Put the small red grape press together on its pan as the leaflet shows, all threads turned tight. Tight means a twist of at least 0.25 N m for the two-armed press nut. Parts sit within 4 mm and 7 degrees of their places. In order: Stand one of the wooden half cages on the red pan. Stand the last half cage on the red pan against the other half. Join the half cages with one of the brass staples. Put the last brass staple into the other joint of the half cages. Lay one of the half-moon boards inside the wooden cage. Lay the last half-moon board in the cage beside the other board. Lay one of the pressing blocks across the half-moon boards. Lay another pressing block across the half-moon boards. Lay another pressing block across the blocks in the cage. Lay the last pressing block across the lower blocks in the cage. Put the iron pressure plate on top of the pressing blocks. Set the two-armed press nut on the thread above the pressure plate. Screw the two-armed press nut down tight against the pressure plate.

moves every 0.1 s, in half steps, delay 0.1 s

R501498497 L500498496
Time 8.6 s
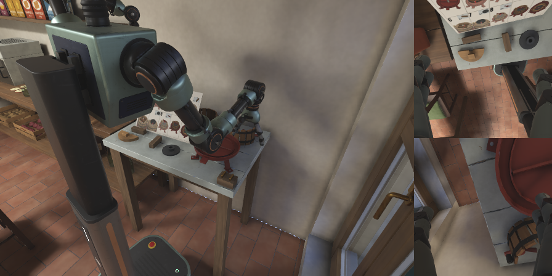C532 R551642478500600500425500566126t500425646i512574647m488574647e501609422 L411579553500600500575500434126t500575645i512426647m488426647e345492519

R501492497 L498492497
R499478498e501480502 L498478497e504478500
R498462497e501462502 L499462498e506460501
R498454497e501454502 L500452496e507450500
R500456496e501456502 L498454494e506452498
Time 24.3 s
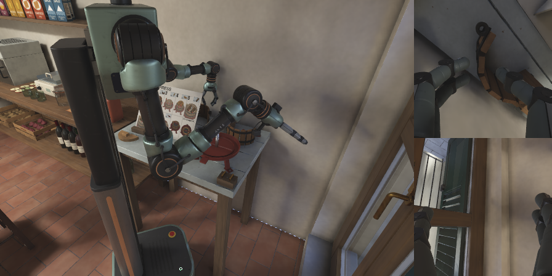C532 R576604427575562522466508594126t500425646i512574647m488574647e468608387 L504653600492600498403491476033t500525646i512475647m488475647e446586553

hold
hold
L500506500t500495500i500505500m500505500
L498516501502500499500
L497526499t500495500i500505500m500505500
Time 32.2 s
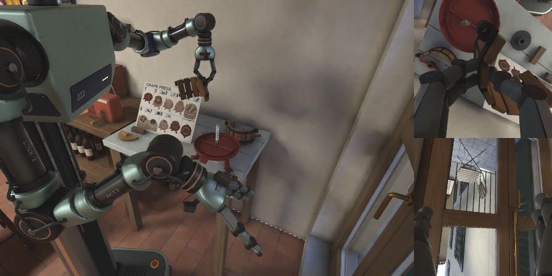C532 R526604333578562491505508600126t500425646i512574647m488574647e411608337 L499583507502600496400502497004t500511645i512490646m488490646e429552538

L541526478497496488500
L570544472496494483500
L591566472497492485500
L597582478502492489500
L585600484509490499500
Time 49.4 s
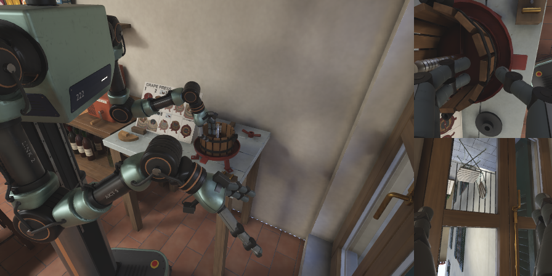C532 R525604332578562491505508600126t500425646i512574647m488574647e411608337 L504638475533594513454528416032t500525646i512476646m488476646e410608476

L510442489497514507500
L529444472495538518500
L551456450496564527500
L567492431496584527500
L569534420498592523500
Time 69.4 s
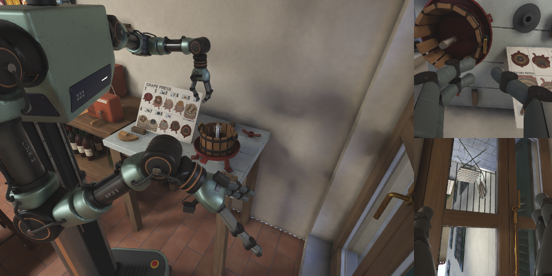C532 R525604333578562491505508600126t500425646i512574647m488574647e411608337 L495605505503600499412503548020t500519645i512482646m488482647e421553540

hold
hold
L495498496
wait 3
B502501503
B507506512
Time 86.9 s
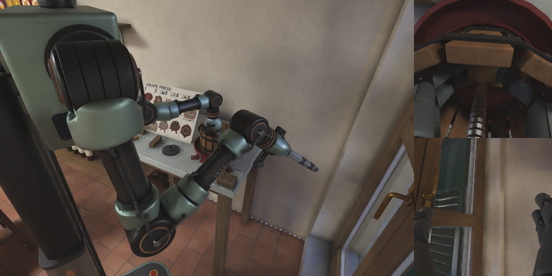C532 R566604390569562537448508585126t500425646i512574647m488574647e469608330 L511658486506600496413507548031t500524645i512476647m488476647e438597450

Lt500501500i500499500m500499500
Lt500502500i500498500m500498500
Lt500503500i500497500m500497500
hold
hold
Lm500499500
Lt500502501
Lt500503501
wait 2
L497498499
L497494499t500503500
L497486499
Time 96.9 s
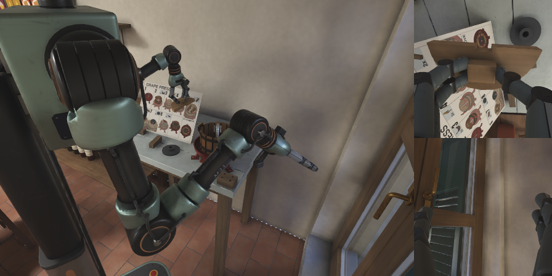C532 R566604391569562536448508585126t500425646i512574647m488574647e469608330 L472615526512598516423519439030t500522645i512475646m488475647e401592484

L623482454500590500500
L620488446497586502500
L615494438495584508500
L613502432497582509500
L601516435498574508500
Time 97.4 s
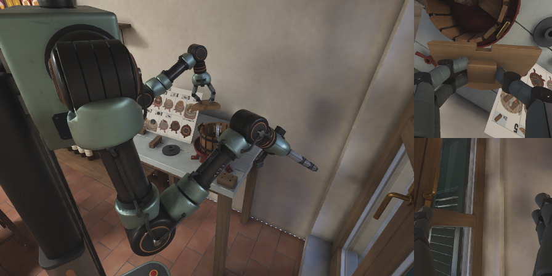C532 R567604391569562536448508585126t500425646i512574647m488574647e469608330 L502613513515599502401515504030t500522645i512475646m488475647e430591474

L590534440499566510500
L562546455500548507500
L535548473501530502500
L514542489502514499500
L502536496500506500500
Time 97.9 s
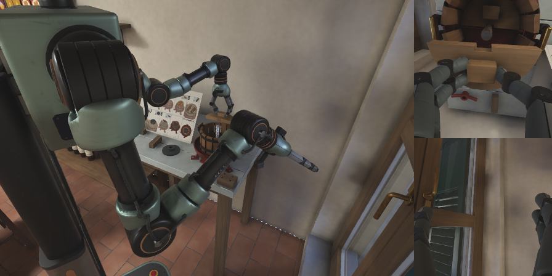C532 R567604390569562537448508585126t500425646i512574647m488574647e469608330 L520625501508600496413508548030t500522645i512475646m488475647e449584464

L499524498
L497514499
L499504498
hold
hold
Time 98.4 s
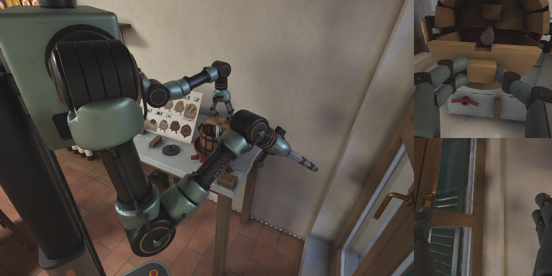C532 R566604390569562537448508585126t500425646i512574647m488574647e469608330 L520629501507600496413508548030t500522645i512475646m488475647e448584463

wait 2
L492500498501500502500
L487502499502502503500
L489504498
L493504497
L496506498
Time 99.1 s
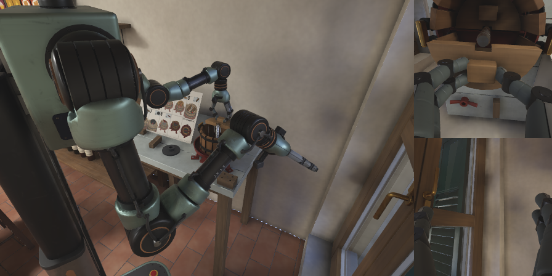C532 R566604390569562537448508585126t500425646i512574647m488574647e469608330 L519630501506600497413507549030t500522645i512475646m488475647e448585463

L499508498
L499514498
L497518499
L497528499
L497538499
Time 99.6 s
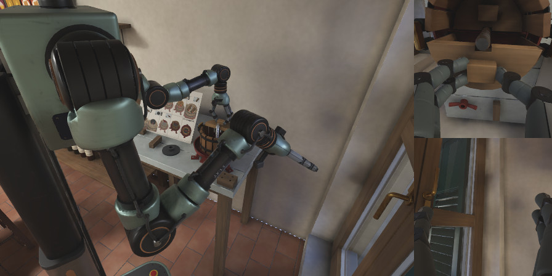C532 R566604391569562537448508585126t500425646i512574647m488574647e469608330 L519633501506600497413507549030t500522645i512475646m488475647e447585463

L497554499
L497564499
L497568499
L497564499
L497550499
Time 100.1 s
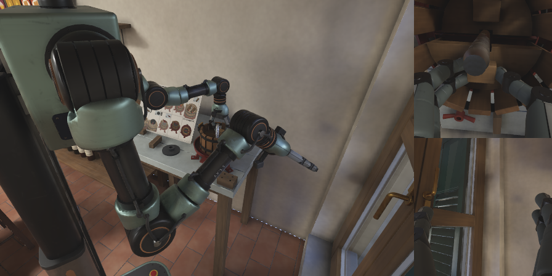C532 R566604391569562537448508585126t500425646i512574647m488574647e469608330 L519650501505600496413507549030t500522645i512475646m488475647e447586463

L497532499
L497518499
L497512499
hold
L497498499
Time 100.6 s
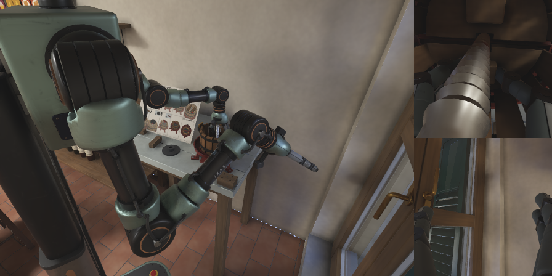C532 R567604390569562537448508585126t500425646i512574647m488574647e469608330 L519658501506600497413506549030t500522645i512475646m488475647e448585463

hold
hold
Lt500488496i500509498m500510497
Lt500501500i500501500m500501500
Lt500501500i500499500m500499500
Lt500502500i500497500m500497500
Lt500503500i500497500m500497500
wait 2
Li500501500m500498500
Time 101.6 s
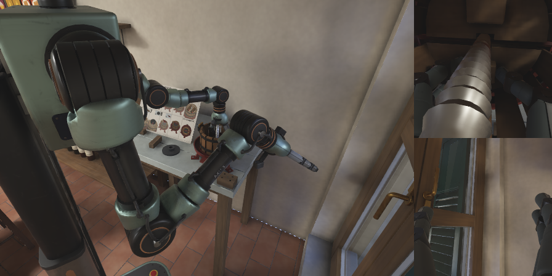C532 R566604390569562537448508585126t500425646i512574647m488574647e469608330 L519658501506600497413507549036t500525645i512471647m488472647e448585463

Lt500503500i500502500
hold
hold
hold
L497496502t500503500m500498500
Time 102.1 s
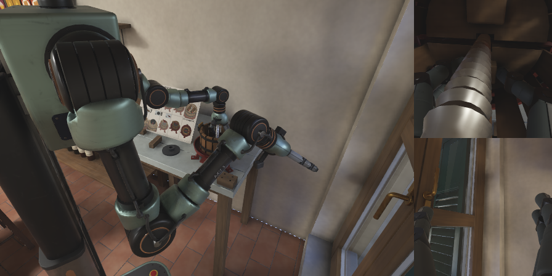C532 R567604390569562537448508585126t500425646i512574647m488574647e469608330 L519658501506600497413507549037t500526645i512473647m488471647e448585463

L497490502m500497500
L497476502m500497499
L497460499m500498499
L497434499
L497404499
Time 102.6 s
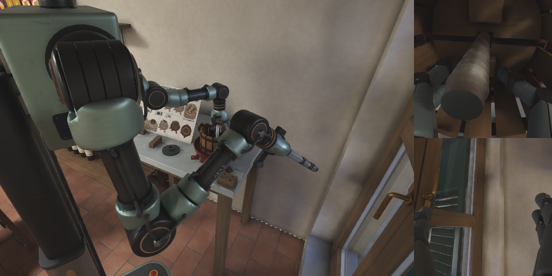C532 R567604390569562537448508585126t500425646i512574647m488574647e469608330 L519650501506600497413507549040t500528645i512473647m488469646e447586462

L497402499m500502501
L499426498
L499458498i500499500
L499480498t500501500m500502500
hold
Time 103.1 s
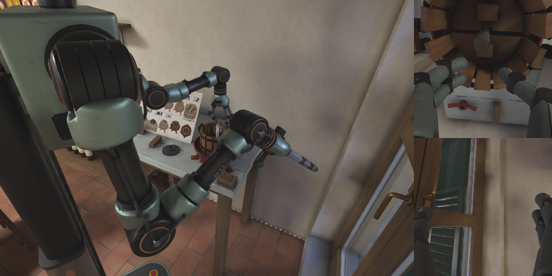C532 R566604390569562537448508585126t500425646i512574647m488574647e469608330 L519634501506600497413507549040t500529645i512472647m488471647e447586463

hold
hold
L491494504t500509501i500491500m500492500
L482490512t500517501i500483500m500483500
L463488531t500524500i500476500m500476500
L443488548t500525500i500474500m500473500
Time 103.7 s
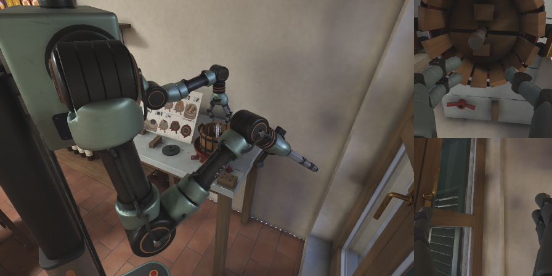C532 R567604390569562537448508585126t500425646i512574647m488574647e469608330 L517633503506600497413507549063t500541646i512461647m488461647e446586463

L420488568500502500500t500518499m500481499
L403488579
L394494580503502501500
L387500575506502501500
L383510566510502501500t500501500
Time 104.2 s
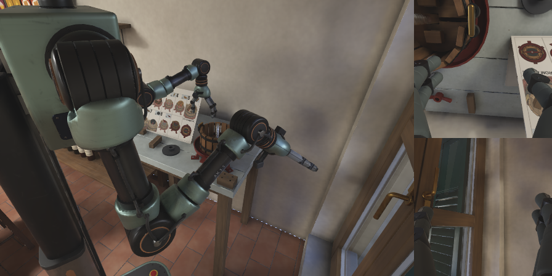C532 R566604391569562537448508585126t500425646i512574647m488574647e469608330 L494631522506600498414506550106t500562645i512439647m488438647e430590475

L380518558513502501500
L379526549514502500500
L382532543514502500500
L382538538514502500500
L380540535513502499500
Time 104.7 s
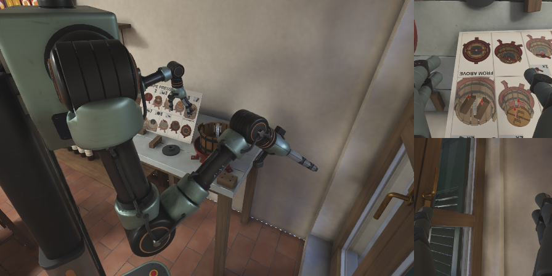C532 R566604391569562537448508585126t500425646i512574647m488574647e470608330 L462638536505599510415499552108t500563645i512439647m488438647e398592484

L379544533512500497500
L379546530511500498500
L383546528508502497500
L380550528505502497500
L381550526505500497500
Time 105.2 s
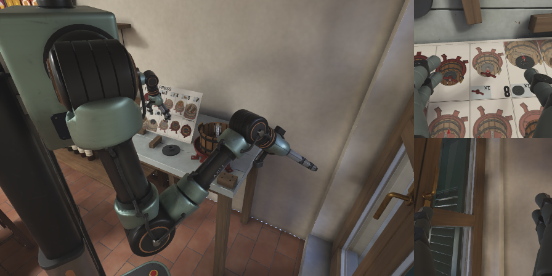C532 R566604391569562537448508585126t500425646i512574647m488574647e470608330 L430650545507598519416496553108t500563645i512439647m488438647e364577489

L380552525504500495500
L383550525504502495500
L388550525504502495500
L406544520
L430538514503500498500
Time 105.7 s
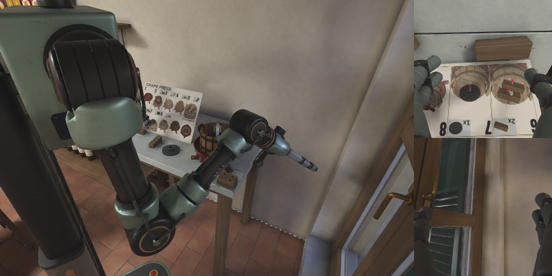C532 R566604391569562537448508585126t500425646i512574647m488574647e470608330 L400665552511597522416497554108t500563645i512439647m488438647e351560492

L464528507
L487518499
L501506497
hold
hold
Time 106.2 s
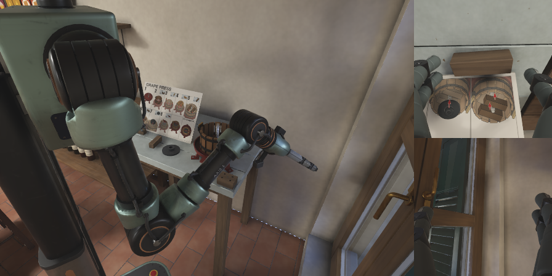C532 R566604391569562537448508585126t500425646i512574647m488574647e470608330 L393670553512597523416497554108t500563645i512439647m488438647e350564488

hold
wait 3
L502496496
hold
hold
hold
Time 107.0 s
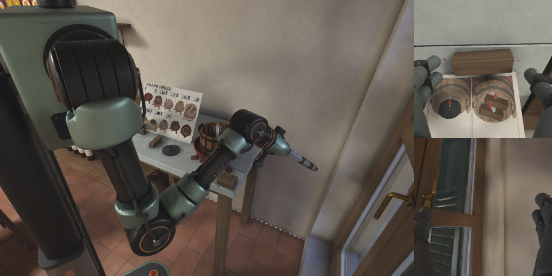C532 R566604391569562537448508585126t500425646i512574647m488574647e470608330 L393670553512597523416497554108t500563645i512439647m488438647e350564488

L499504498
L502512499
L502522499500502500500
L501526497
L501526497
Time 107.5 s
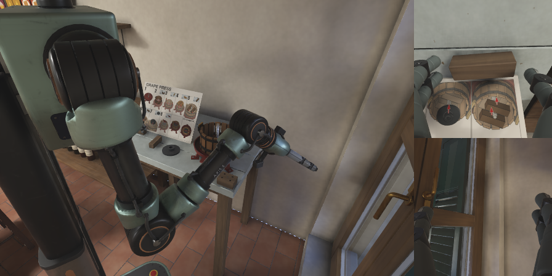C532 R566604391569562537448508585126t500425646i512574647m488574647e470608330 L394675553512597523416497555108t500563645i512439647m488438647e352570486

L501520497
hold
L498500497
hold
hold
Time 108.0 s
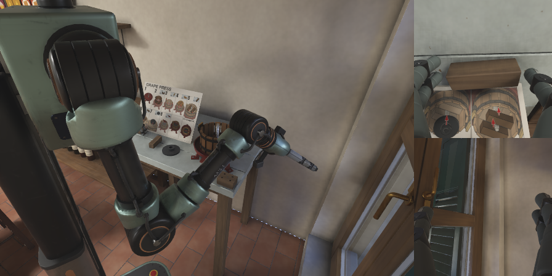C532 R566604391569562537448508585126t500425646i512574647m488574647e470608330 L394678553512597523416497555108t500563645i512439647m488438647e354574484

Lt500492500m500508500
Lm500512501
Lm500512501
Lm500510500
Lt500495500m500511500
Lt500492500m500513500
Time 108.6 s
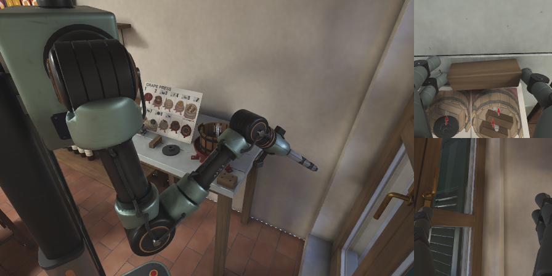C532 R566604391569562537448508585126t500425646i512574647m488574647e470608330 L394678553512597523416497555097t500557645i512439647m488448647e354574484

Lt500490500m500515500
Lt500489500m500517500
Lt500487501
Lt500485501
hold
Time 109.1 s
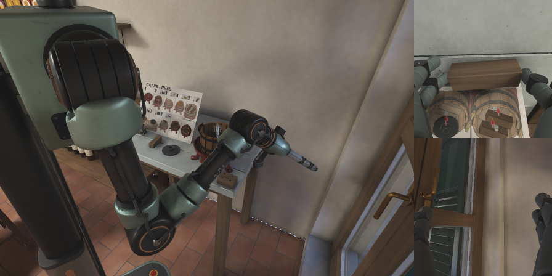C532 R566604391569562537448508585126t500425646i512574647m488574647e470608330 L394678553512597523416497555095t500556645i512439647m488449647e354574484

hold
L499492498
L499486498
L499472498
L499456498
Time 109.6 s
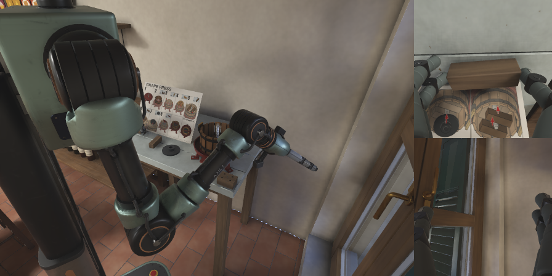C532 R566604391569562537448508585126t500425646i512574647m488574647e470608330 L394677553512597523416497555095t500555645i512439647m488448647e353573485

L496436498502500499500
L498424494499498498500
L508438469492490498500
L526458445484482498500
L559458443485480503500
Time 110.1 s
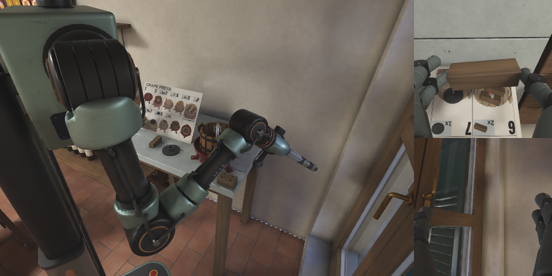C532 R566604391569562537448508585126t500425646i512574647m488574647e470608330 L394661549512597521414500550095t500555645i512439647m488448647e352544499

L586444456489480509500
L592428474498478511500
L582418487506478513500
L567428493508480512500
L561448492507480507500
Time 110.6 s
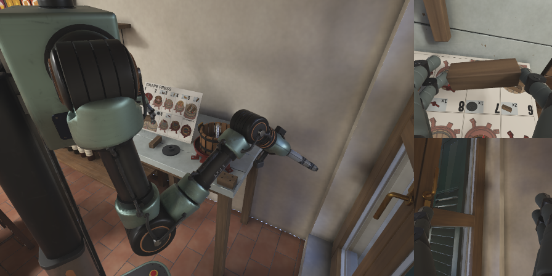C532 R567604391569562536448508585126t500425646i512574647m488574647e470608330 L413647542501598518407495535094t500555645i512439647m488448647e356542502

L561470484503480505500
L573482472502476503500
L587484458501470502500
L601480447501462497500
L610474438503454493500
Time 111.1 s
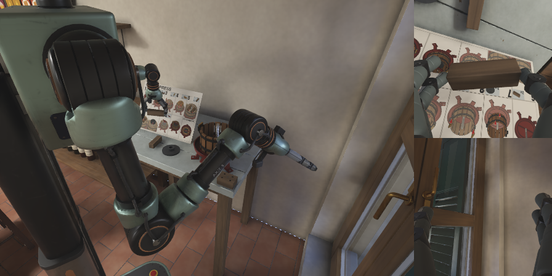C532 R566604391569562536448508585126t500425646i512574647m488574647e470608330 L432639538493598520401490514094t500555645i512439647m488448647e366577490

L613468435508450490500
L610464434511450488500
L611464433514450489500
L611470436513452491500
L615474435510452493500
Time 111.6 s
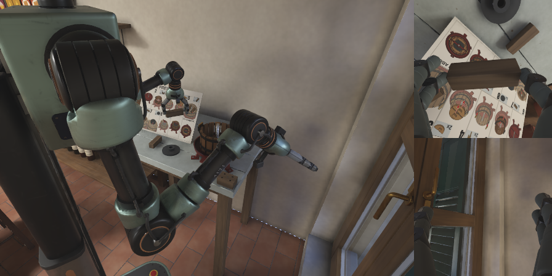C532 R566604391569562536448508585126t500425646i512574647m488574647e469608330 L462631522492597523405499469094t500555645i512439647m488448647e400599473

L618480436507456496500
L616484437504460500500
L613490435499462503500
L607494433496462505500
L591500441494468506500
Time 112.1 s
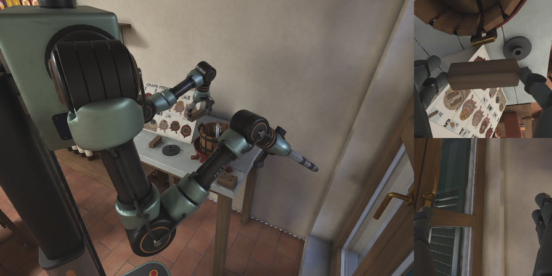C532 R567604390569562537448508585126t500425646i512574647m488574647e469608330 L494627505484596523425503434094t500555645i512439647m488448647e438596453

L572504453493476504500
L546512468496484500500
L524518482497490499500
L509518492
L501512497
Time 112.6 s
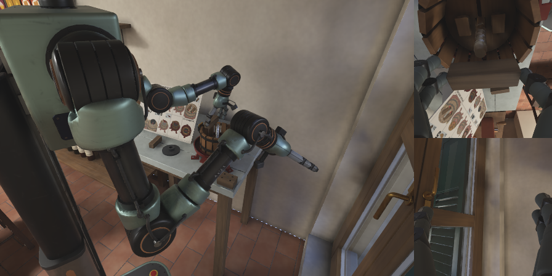C532 R567605390569562537448508585126t500425646i512574647m488574647e469608330 L511629495476596515440497420094t500555645i512439647m488448647e454584452

L497506499
hold
hold
L497498499
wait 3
L496498500
hold
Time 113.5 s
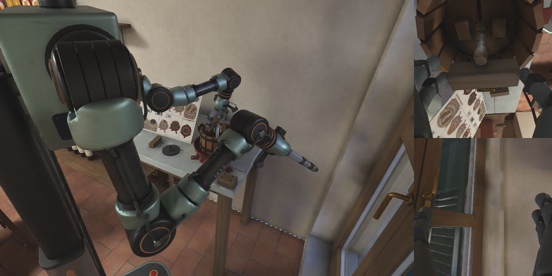C532 R566604390569562537448508585126t500425646i512574647m488574647e469608330 L512631494477596514440497420094t500555645i512439647m488448647e454584452

L496498500
hold
hold
L497502499502500503500
L498506501503500508500
L500512500503500508500
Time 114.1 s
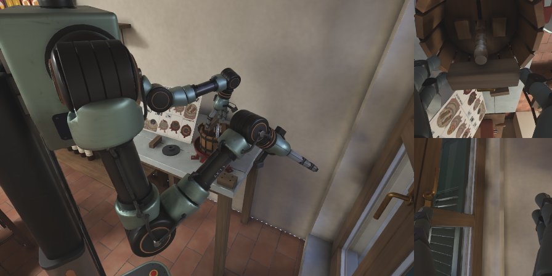C532 R566604390569562537448508585126t500425646i512574647m488574647e469608330 L511632495475596515440497420094t500555645i512439647m488448647e454583452

L499514498
L496518498502500503500
L496522498502500503500
L499530498503500505500
L499536498504500507500
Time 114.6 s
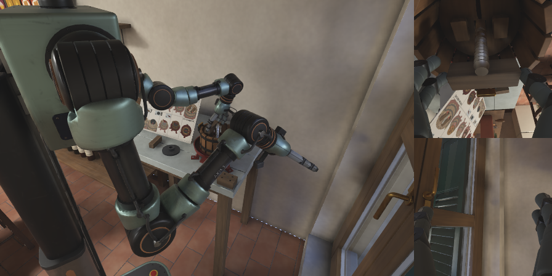C532 R566604390569562537448508585126t500425646i512574647m488574647e469608330 L511638495470594517440495420094t500555645i512439647m488448647e456581452

L497538499504500507500
L494540502504500507500
L494540502
L494538502503500501500
L496532500500500496500
